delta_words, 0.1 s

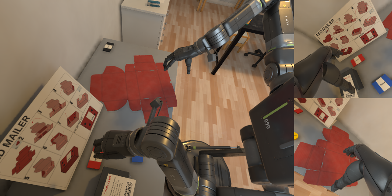R 203 508 518, 0 100 0, -99 0 14, 96, tips 15 -12 123, 21 106 124, 4 106 125, -13 107 122, -28 104 102. L -41 491 131, -1 100 -1, 99 1 -16, 96, tips 15 12 123, 21 -106 124, 4 -106 125, -13 -107 122, -28 -104 102. Base. Camera 1503, 9 83 55, 99 -10 0

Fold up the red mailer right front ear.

R right 0 L right 15 down 11 away 45 tipnear 1 cw 10 tipleft 2 B500500500
